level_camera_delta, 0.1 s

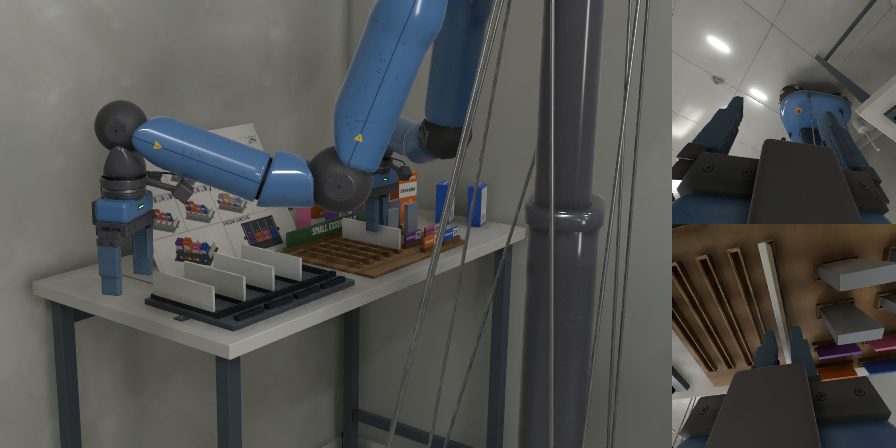R 92 586 2264, 0 100 0, 63 0 78, 19. L -305 465 1484, 0 100 0, 25 0 97, 94. Base. Camera 640, 0 25 97, 100 0 0

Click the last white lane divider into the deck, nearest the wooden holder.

R500508500501500500481 L500500500 B500500500
